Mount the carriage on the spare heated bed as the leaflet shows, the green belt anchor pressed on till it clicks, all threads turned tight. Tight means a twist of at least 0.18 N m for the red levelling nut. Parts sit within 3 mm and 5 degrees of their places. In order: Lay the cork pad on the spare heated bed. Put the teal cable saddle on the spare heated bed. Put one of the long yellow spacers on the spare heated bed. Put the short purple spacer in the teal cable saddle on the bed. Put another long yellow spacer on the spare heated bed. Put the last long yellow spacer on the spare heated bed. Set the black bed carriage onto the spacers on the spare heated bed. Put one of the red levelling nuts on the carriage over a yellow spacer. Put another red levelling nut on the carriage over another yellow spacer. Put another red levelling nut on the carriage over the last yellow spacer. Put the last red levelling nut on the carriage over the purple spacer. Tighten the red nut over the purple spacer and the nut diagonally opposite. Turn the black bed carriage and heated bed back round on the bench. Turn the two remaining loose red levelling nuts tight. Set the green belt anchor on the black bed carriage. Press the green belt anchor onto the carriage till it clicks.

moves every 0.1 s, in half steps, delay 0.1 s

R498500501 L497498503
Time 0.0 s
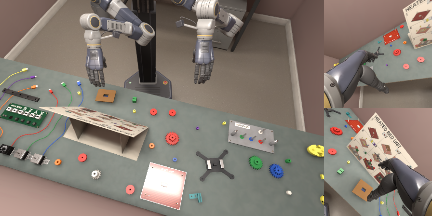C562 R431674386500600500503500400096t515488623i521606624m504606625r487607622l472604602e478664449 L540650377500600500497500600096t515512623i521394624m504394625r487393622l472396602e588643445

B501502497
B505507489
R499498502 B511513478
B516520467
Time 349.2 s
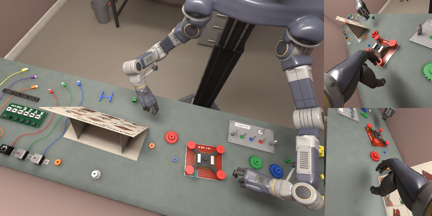C562 R488704360500600500561500421053t515512624i524580625m506581625r490540566l479539560e498685441 L595701271500600500585500448054t515488624i524419625m506419625r490460566l479461560e649653322

R460500539499464502500e460466508
R460500539499464502500
R460498539500462500500
R461498537502462501500e460462501
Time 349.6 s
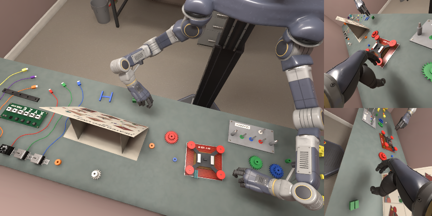C562 R479704368500600499581500441053t515512624i524580625m506581625r490540566l479539560e490679443 L595701271500600500585500448054t515488624i524419625m506419625r490460566l479461560e649653322

R461500537502464501500e454448510
R460506539500464500500e455438514
R463512537500464500500e458438511
R468524533500462500500e462442502
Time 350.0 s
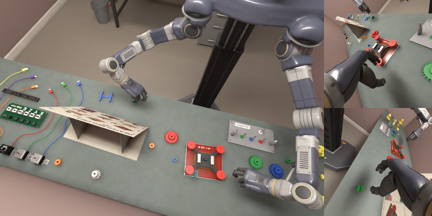C562 R468705377500600500595500470053t515512624i524580625m506581625r490540566l479539560e478665446 L595701271500600500585500448054t515488624i524419625m506419625r490460566l479461560e649653322

R475536524500464500500e468452495
R486542515499478502500e484478491
R496542507499490502500e498502491
R501526502
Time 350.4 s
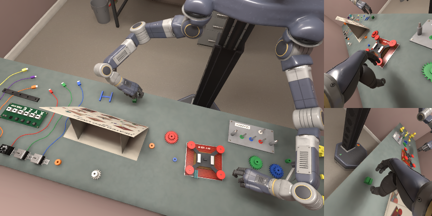C562 R463712381500600500599500490053t515512624i524580625m506581625r490540566l479539560e474659445 L595701271500600500585500448054t515488624i524419625m506419625r490460566l479461560e649653322

hold
hold
R501498502
R501502502t500505500i500496500m500496500
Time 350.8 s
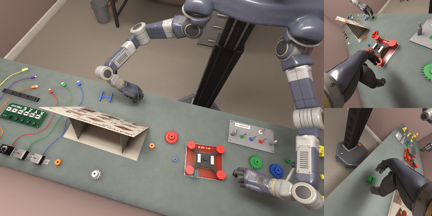C562 R463715382500600499600500491053t515512624i524580625m506581625r490540566l479539560e475660445 L595701271500600500585500448054t515488624i524419625m506419625r490460566l479461560e649653322

R503514503i500495500
R503524503t500505500m500495500
R503526505t500504500i500496500m500496500
R503526503t500504500i500496500m500496500
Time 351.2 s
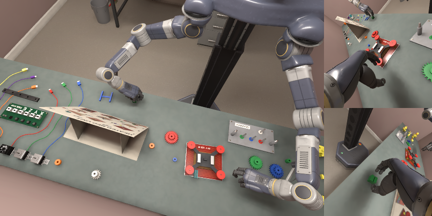C562 R463719382500600500600500491043t515518624i524576625m506576625r490540566l479539560e476661445 L595701271500600500585500448054t515488624i524419625m506419625r490460566l479461560e649653322

R501520502i500496500m500496500
R502512501t499503500i500496500m500496500
R502506501t499504500i500497500m500496500
Rt500504500i500496500m501496500
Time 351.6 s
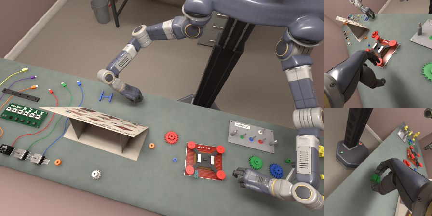C562 R463723382500600500600500491033t515522624i524570625m506570625r490540566l479539560e477663444 L595701271500600500585500448054t515488624i524419625m506419625r490460566l479461560e649653322

Rt500504500m501496500
Rt500504500i500497500m500496500
Rt500504500i500497500m500496500
R502496501t500504500i500497500m500496500
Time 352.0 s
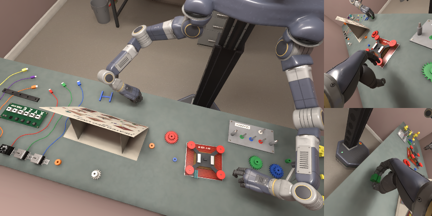C562 R464723382500600500600500491025t515526624i524567625m506566625r490540566l479539560e477663444 L595701271500600500585500448054t515488624i524419625m506419625r490460566l479461560e649653322

R502478501t500504500i500497500m500496500
R504454501500502500500t500504500i500496500m500495500
R509432498500510500500t500499500m500501500e490478512
R518420488500520500500t500505499i499500500m500498499e492478514
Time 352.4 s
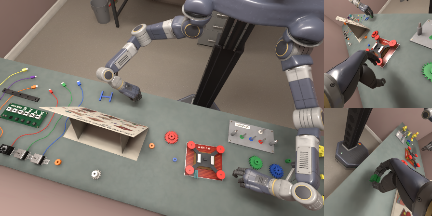C562 R464717382500600500599500490020t515528625i524563625m507562626r490540566l479539560e476662445 L595701271500600500585500448054t515488624i524419625m506419625r490460566l479461560e649653322

R541432466500528500500t501512497i499498499m499496498r500500498l500501498
R563454447500534500500t502518494i499495498m499492497r500500497l501500497
R574476433501536498500i499493498r500500497l501501497
R580492429501536498500t501516495i499491497m500491496r500500497l501501497e510526486
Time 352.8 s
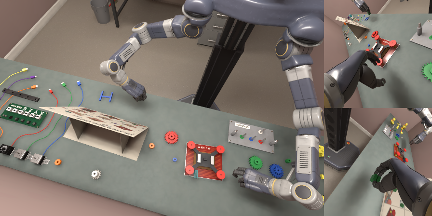C562 R474704373499600500595501468017t515531624i523564625m506563625r490540563l479539557e477661448 L595701271500600500585500448054t515488624i524419625m506419625r490460566l479461560e649653322

R580498429500538500500r500500497e511526484
R582500429498538499500r500500497l500500498e510526478
R582500429498536499500i499492498r500501497l500500498
R579500431500536500500
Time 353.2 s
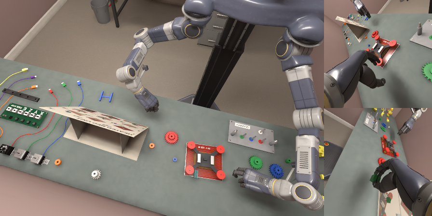C562 R491704357500600500582500443017t515531624i524563625m507562625r490540560l479540554e479667444 L595701271500600500585500448054t515488624i524419625m506419625r490460566l479461560e649653321

R580500429500536500500m499491497r500501497l500501498
R582498429498538499500
R582498429498538499500
R580500429498536499500r500501499l500501499e502514432
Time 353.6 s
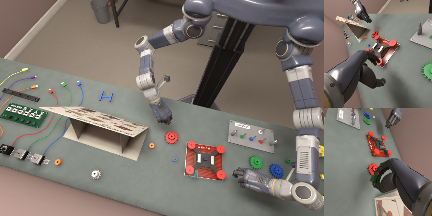C562 R509704341500600500563500422017t515531624i524563625m506562625r490541557l478541552e480672434 L595701271500600500585500448054t515488624i524419625m506419625r490460566l479461560e649653322

R580500429499536502500
R579500431499538502500
R580500429498538499500
R580500429498538499500
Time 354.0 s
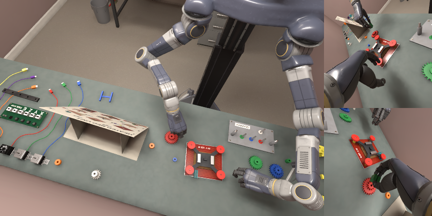C562 R527704325500600500539500408017t515531624i524563625m506562625r490542556l478542551e482675417 L595701271500600500585500448054t515488624i524419625m506419625r490460566l479461560e649653322

R578500428499538502500
R577500430499538502500e543494391
R577500430500538500500e550486394
R576502430500536500500e559482398
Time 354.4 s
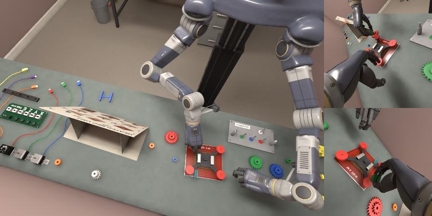C562 R546704307500600501508501400017t515531624i524563625m506562625r490542556l478542551e493675389 L595701271500600500585500448054t515488624i524419625m506419625r490460566l479461560e650653322

R570510436498534501500e563484414
R558520450498528501500
R534532468500518500500
R514538487500508500500
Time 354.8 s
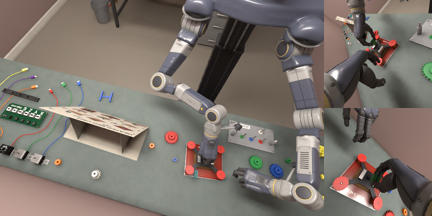C562 R559707296500600500490500401017t515531624i524563625m506562625r490542556l478542551e503673376 L595701270500600500585500448054t515488624i524419625m506419625r490460566l479461560e650653322

R502526499
hold
Rt500516495r500501499
hold
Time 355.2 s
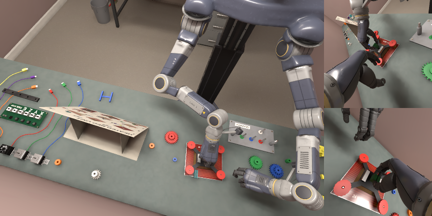C562 R560712295500600500487500401017t515531624i524563625m506562625r490542556l478542551e506674375 L595701271500600500585500448054t515488624i524419625m506419625r490460566l479461560e650653322

hold
hold
R498498501
hold
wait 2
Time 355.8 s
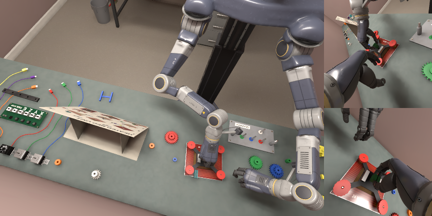C562 R560712295500600500488500401017t514531624i524563625m506562625r490543556l478542551e506674375 L595701271500600500585500448054t515488624i524419625m506419625r490460566l479461560e650653322

R499504502498498501500
R499510502495494503500
R499512504
R499512504498498501500
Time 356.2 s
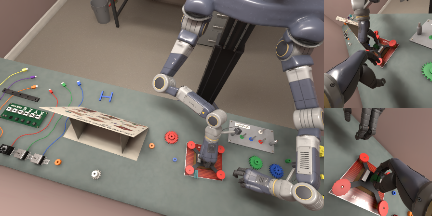C562 R559713295499600498490498401017t514531624i524563625m506562625r490543556l478542551e506675376 L595701271500600500585500448054t515488624i524419625m506419625r490460566l479461560e650653322

R499512502
R501510502
hold
R499500502
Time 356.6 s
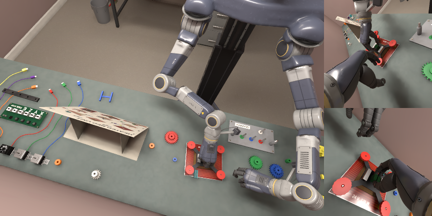C562 R560716295498600498490498400017t514531624i524563625m506562625r490543556l478542551e506676377 L595701271500600500585500448054t515488624i524419625m506419625r490460566l479461560e650653322

hold
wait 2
Rt501508498i499496499m500495498
R499496502t500499500i500499500m500499500
Rt500499500i500502500m500502500
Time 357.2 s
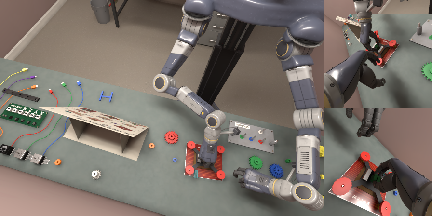C562 R559716295498600498490497400018t515530624i523563625m506562625r490543556l478542551e506676377 L595701271500600500585500448054t515488624i524419625m506419625r490460566l479461560e650653322

Rt500498500i500503500m500503500
Rt500497500i500504500m500504500
Rm500503500
Rm500504500r500499502l500499501
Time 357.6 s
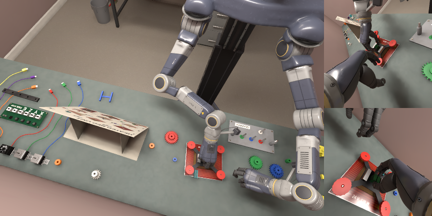C562 R560715295498600498490497400024t514527624i524566625m506565626r490543556l478542551e506676377 L595701271500600500585500448054t515488624i524419625m506419625r490460566l479461560e650653322

Ri500501500r500498506l501498505
Rt501499500i500501500r500499504l500499503
Rr500497504l501499505
R499492502r500499505l501499504
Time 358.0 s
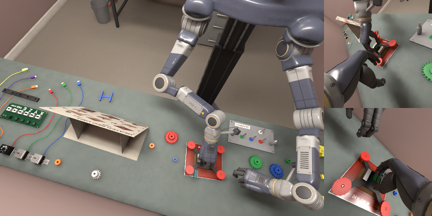C562 R560715295498600498490497400028t514525624i524568625m506569626r490541560l478540555e506676377 L595701271500600500585500448054t515488624i524419625m506419625r490460566l479461560e650653322

R499486504
R499480502502502499500r500501503l500500502
R498478499503506497500l500500501
R499482502503506497500e500486485
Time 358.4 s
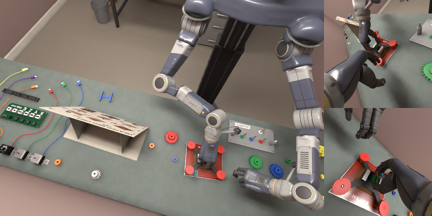C562 R559713295499600498490498401029t515525624i524568625m506569626r490540565l479539559e506675376 L595701271500600500585500448054t515488624i524419625m506419625r490460566l479461560e650653322

R499490502502504499500
hold
hold
hold
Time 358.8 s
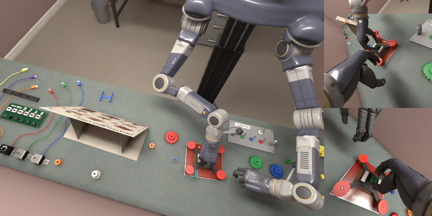C562 R559711294500600500487500401029t515525624i524568625m506569626r490540566l479539559e506673375 L595701271500600500585500448054t515488624i524419625m506419625r490460566l479461560e650653322

Rt500504500i500496500m500494499
R499500502
Rt500504500i500495500m500495500
Rt500504500i500495500m500496500
Ri500495500m500496500
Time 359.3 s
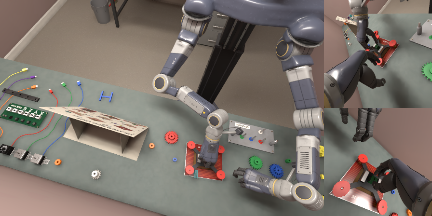C562 R559711294500600500487500401019t515529624i524564625m506563625r490540566l479539559e506673375 L595701271500600500585500448054t515488624i524419625m506419625r490460566l479461560e650653322

Rt500503500i500495500m500495500
Rt500504500i500495500m500496500
Rt500504500i500495500m500495500
Rt500504500i500495500m500495500
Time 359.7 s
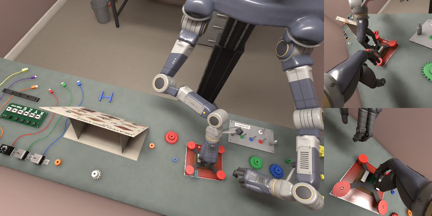C562 R559711294500600500487500401009t515534624i524557625m506558625r490540566l479539559e506673375 L595701271500600500585500448054t515488624i524419625m506419625r490460566l479461560e650653322

Rt500504500i500495500m500495500
Rt500504500i500495500m500495500
Rt499504500
Rt499504500
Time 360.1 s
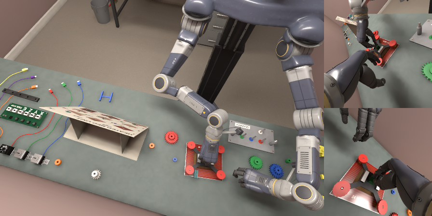C562 R559711294500600500487500401000t515539624i524551626m506551625r490540566l479539559e506673375 L595701271500600500585500448054t515488624i524419625m506419625r490460566l479461560e650653322

Rt500503500
R499500502t501507497i499496498m500496498
Rt502515494i498493497m499493496r500500497l500500498
R499500504t502518492i497491496m499491495l501500497
